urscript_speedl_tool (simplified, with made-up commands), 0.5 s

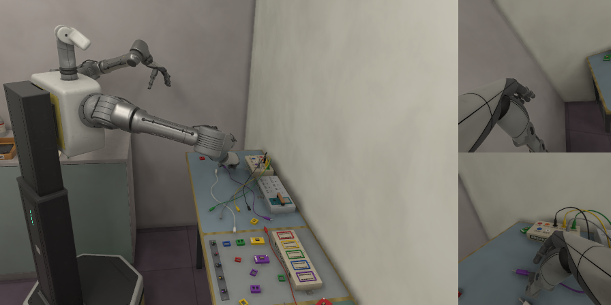R 34 873 1707, -21 79 58, 94 1 34, 9, tips 17 33 122, 18 69 124, 7 47 80, -11 43 71. L -353 566 2029, 0 100 0, -71 0 -71, 104, tips 9 10 133, 25 -112 135, 7 -113 135, -11 -113 131. Base. Camera 901, 2 42 91, 100 -5 0

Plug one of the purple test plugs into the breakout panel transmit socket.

right: speedl(in_tool([0.017, 0.003, 0.069, 0.07, 0.00, -0.11]), a=5)
right: rq_move(233)
right: set_thumb([0.000, 0.000, 0.000])
right: set_index([0.000, 0.000, 0.000])
right: set_middle([0.000, 0.000, 0.000])
right: set_ring([0.000, 0.000, 0.000])
left: speedl(in_tool([-0.001, -0.001, 0.001, 0.00, 0.00, 0.00]), a=5)
left: rq_move(0)
left: set_thumb([0.000, 0.000, 0.000])
left: set_index([0.000, 0.000, 0.000])
left: set_middle([0.000, 0.000, 0.000])
left: set_ring([0.000, 0.000, 0.000])
set_base([0.000, 0.000, 0.000])
